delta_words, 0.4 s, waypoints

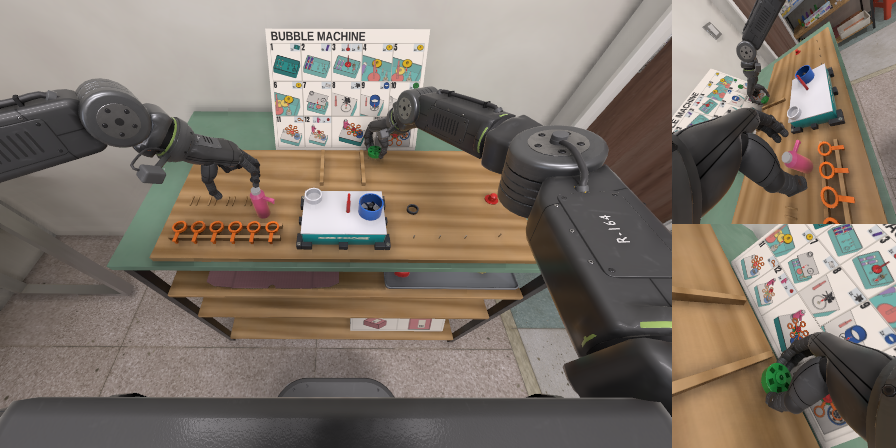R 111 478 592, 0 100 0, -51 0 86, 35, tips 12 15 104, 20 62 105, 6 62 105, -8 34 52, -17 34 47. L -187 363 342, 1 100 0, -86 1 -51, 57, tips 13 -5 104, 20 -74 105, 5 -74 105, -8 -34 56, -18 -33 50. Base. Head 0 54. Camera 523, 0 82 58, 100 0 0

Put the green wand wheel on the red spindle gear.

R left 23 up 54 near 65 ccw 12 close 15t502514498i499492499m499493498r500500497l500500498 L right 0 open 1t500500500i500500500m500500500r500501499l500500500 B500500500
